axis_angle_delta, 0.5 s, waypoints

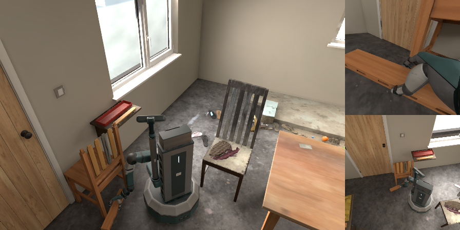R 8 566 223, -44 36 -82, 55 83 8, 63, tips 15 9 124, 21 88 126, 4 88 126. Base. Camera -1232 518 2070, 74 -32 -58, -40 -91 -1

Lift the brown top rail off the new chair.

position: -0.2 1.3 -14.9; rotation: -0.87 0.40 -0.29 3.2; gripper: 4.9; thumb: 0.5 4.4 -1.2; index: -0.1 -2.7 -0.3; middle: 0.0 -1.5 -0.2
